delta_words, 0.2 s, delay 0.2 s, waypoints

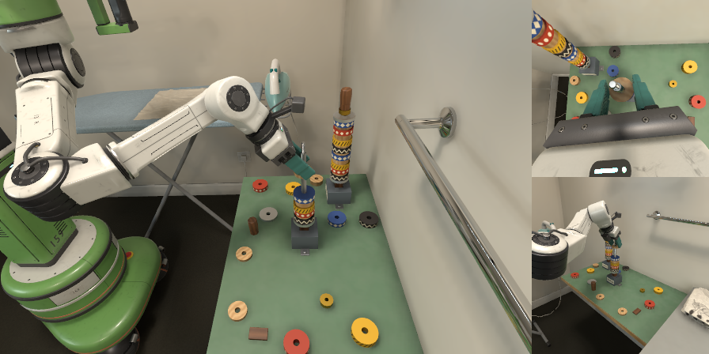R 51 388 523, 61 79 8, 12 1 -99, 42. Base. Camera 640, -6 62 78, 100 9 0

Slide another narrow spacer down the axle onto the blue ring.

R down 58 tipaway 0 open 15 B500500500
